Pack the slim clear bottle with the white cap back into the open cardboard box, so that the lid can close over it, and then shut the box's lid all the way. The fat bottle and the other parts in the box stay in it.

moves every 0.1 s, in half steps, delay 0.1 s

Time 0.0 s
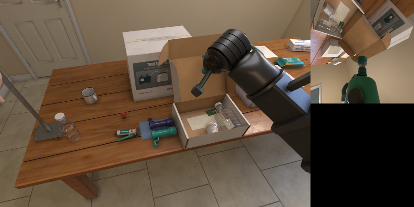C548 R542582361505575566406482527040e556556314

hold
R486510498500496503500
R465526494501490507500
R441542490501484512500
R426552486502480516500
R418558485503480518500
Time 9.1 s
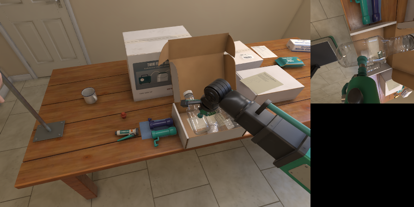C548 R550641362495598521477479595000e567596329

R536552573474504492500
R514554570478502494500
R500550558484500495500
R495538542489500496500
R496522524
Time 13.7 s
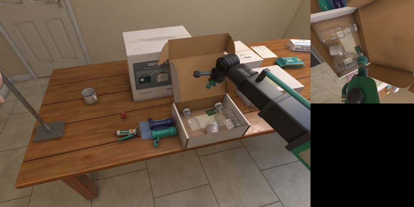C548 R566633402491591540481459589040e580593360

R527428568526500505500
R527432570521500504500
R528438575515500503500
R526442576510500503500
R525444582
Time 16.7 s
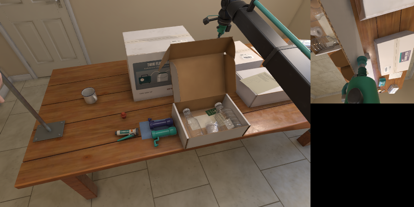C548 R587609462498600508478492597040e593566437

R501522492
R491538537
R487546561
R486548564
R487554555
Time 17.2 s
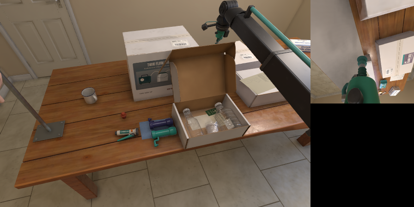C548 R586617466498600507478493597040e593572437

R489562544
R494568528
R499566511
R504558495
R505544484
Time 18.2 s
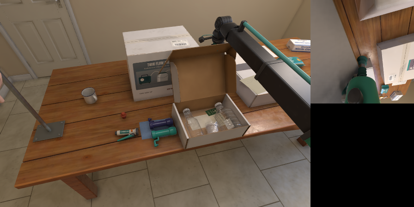C548 R586634466498600507478493597040e593588439

R518458422
R519462414
R520470411
R520480411
R521488410
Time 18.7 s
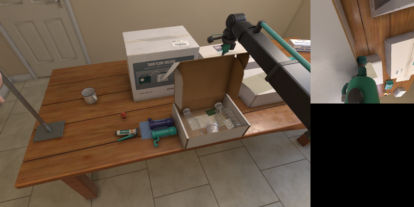C548 R591623443498600507478493597040e597579418

R522498407
R521506410
R519512414
R518516422
R514520433
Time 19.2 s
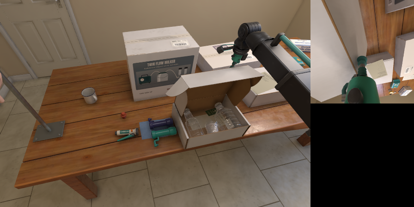C548 R597624419498600507478493597040e603580394

R513520445
R511518456
R509514463
R506490478
R500464490
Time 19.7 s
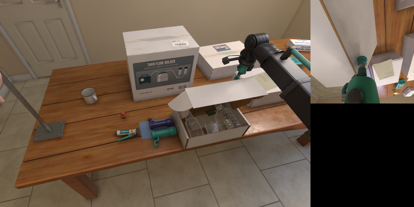C548 R600628406498600507478493597040e606584379

R489454489
R476462478
R464478467
R457492460
R451502457
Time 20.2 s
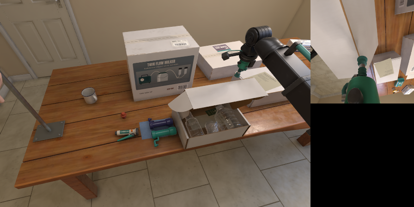C548 R594619400498600507478493597040e602577374

R450504455
R451502457
R455500459
R460502465
R468502472
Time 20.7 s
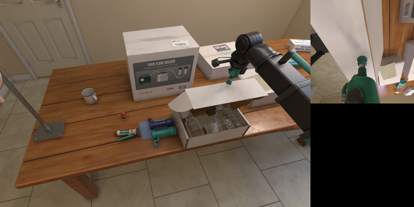C548 R582620389498600507478493597040e592577363

R482500483
hold
hold
hold
R500520503503500500460
R499536506506500501500
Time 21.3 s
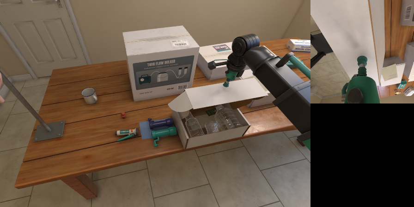C548 R577620385498600507478493597040e588577360

R498532504
R500516503
R501508502
R501506502
hold
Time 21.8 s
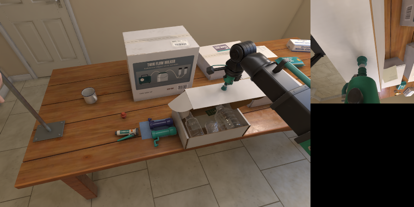C548 R577626386498600509478490597000e588582359

R500504503
hold
hold
R503510488493500498500
R506518472485500497500
R509522463482500496500
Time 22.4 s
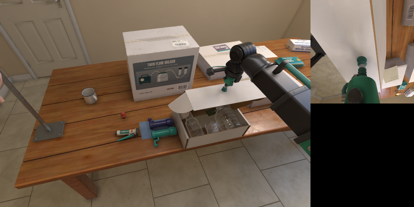C548 R578627384499600507478493597000e588583359

R511524459479500496500
R511530456478500494500
R512534453475500494500
R512540453472500494500
R510544454472500494500
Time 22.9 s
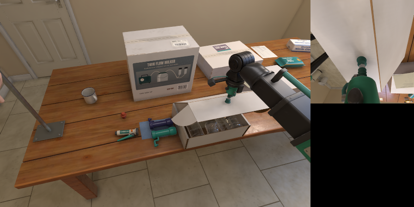C548 R580634374502599490478510597000e589589356

R511552456475500494500
R511558456479500496500
R509564460486500498500
R509564465
R506562472507500502500
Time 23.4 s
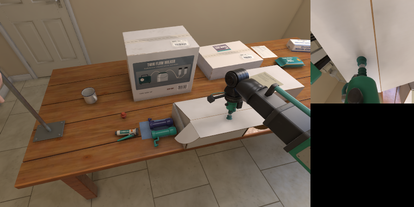C548 R583650361506595470479531593000e590603353

R504560476515500503500
R505558481517500502500
R503554485515500503500
R501550489515500503500
R501544492515500503500
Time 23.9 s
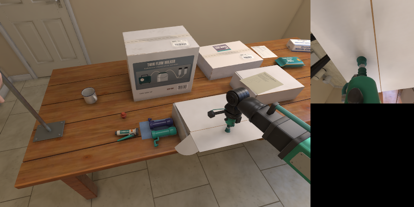C548 R584664356504598481479519596000e593616342

R502540493515500503500
R501536494515500503500
R500532497512500503500
R502528499511500501500
R502522499510500503500
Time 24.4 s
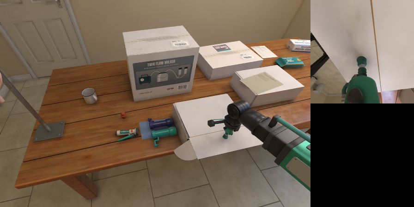C548 R584676354501600496478504598000e595624334

R502518499507500502500
R502514499506500501500
R500510500
hold
R500502500500500500500
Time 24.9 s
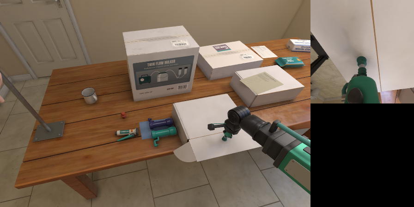C548 R584680354500600502478498598000e595627331

hold
hold
hold
R500502500500500500530
hold
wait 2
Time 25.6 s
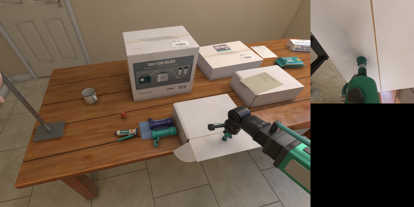C548 R584680354500600502478498598040e596627331

hold
hold
R500484500
R500456500501500502500
R500432500509500505500
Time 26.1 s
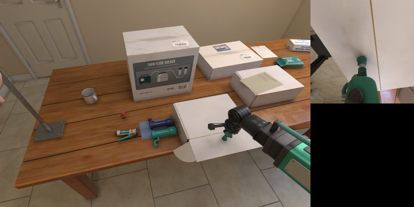C548 R584678354500600502478498598040e595626331

R500422500520500510500
R496424508528500514500
R489428521532500515500
R483434536532500515500
R477436546532500515500
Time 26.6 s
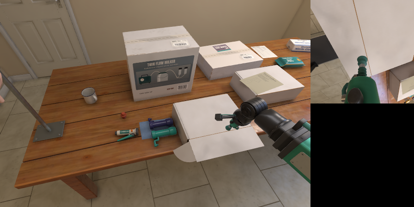C548 R583658357489596524480474594040e599612323

R475434550533500517500
R477436546531500517500
R481440540528500514500
R485452532524500512500
R489466521517500509500
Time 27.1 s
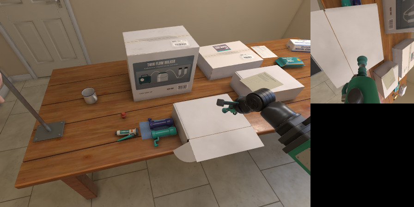C548 R577641369477584550485447583040e599602323

R496486511
R500498503
R500500500
hold
hold
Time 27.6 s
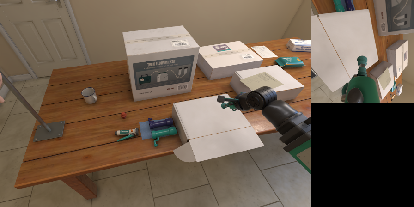C548 R576638371474580554487442580040e600601323

hold
hold
hold
hold
hold
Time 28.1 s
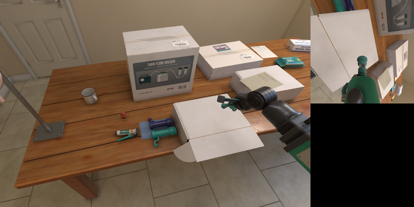C548 R576638371474580554487442580040e600601323

done
